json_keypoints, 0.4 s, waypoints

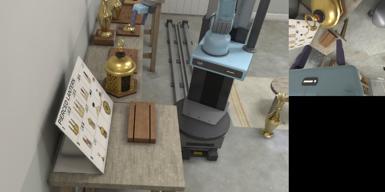R 470 -297 343, 20 -13 -97, -95 22 -22, 72. Base. Camera 1686 245 986, -71 -30 -63, -43 90 6
{"arm": {"points": [446.7, -281.5, 459.4, 513.8, -307.2, 352.9, 426.6, -287.2, 332.6]}, "base": [0.0, 0.0, 0.000]}

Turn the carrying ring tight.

{"done": true}
